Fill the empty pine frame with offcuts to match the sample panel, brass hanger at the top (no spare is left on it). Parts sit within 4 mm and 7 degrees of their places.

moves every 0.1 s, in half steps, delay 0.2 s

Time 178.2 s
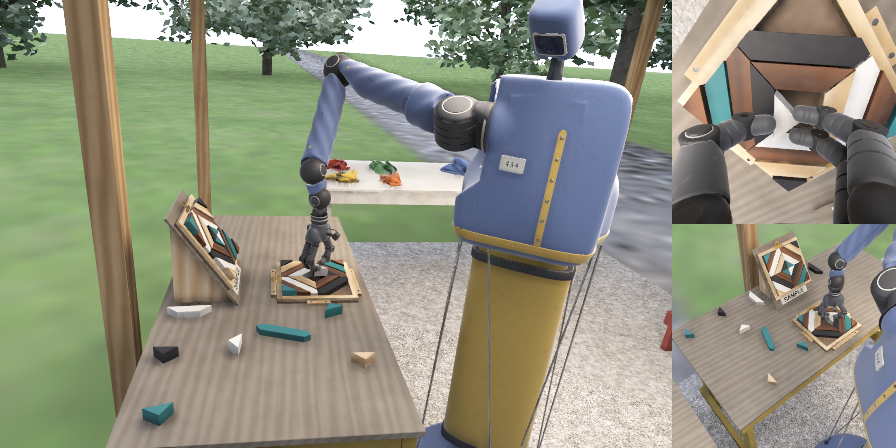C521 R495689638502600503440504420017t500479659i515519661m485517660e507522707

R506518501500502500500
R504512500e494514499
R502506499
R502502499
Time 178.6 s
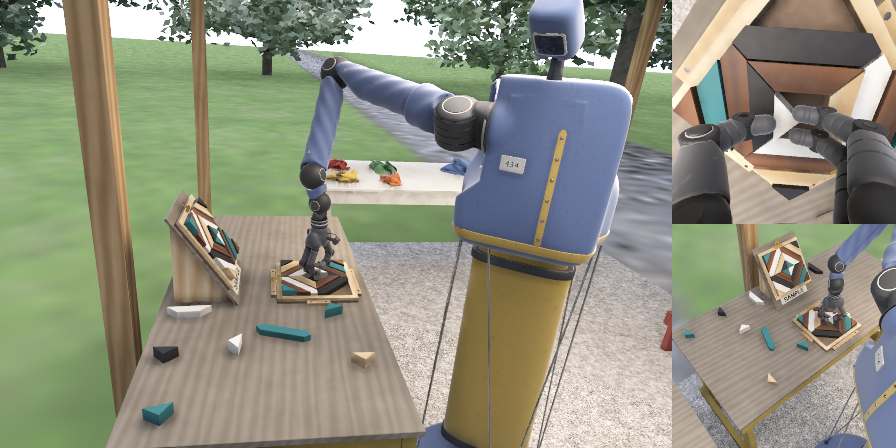C521 R495694638502600503440504420017t500479659i515519661m485517660e504524705

hold
hold
R502498499t500504498i500497499m500498499
R502496499t500499500i500499500m500499500
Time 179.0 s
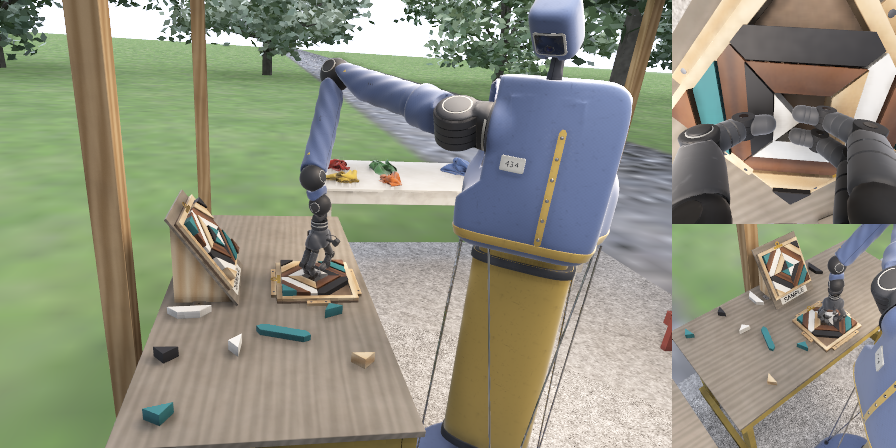C521 R495695638502600503439504421017t500479659i515519660m485517660e504525705

R502490499t500498500i500502500m500502500
R501484497t500497500i500503500m500503500
R498478492500498500500t500496500i500505500m500506500
R492474486t500498500
R481478474500496500500
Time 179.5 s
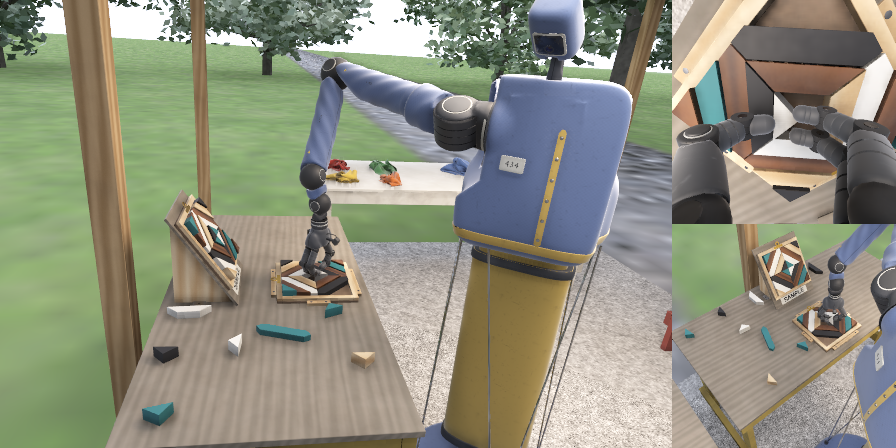C521 R495693638502600503439504421019t500477659i515520661m485518660e505524706

R469488458500492500500
R452496438501490502500e457534468
R440500422501486502500e446546458
R429500408500484500500e437548447
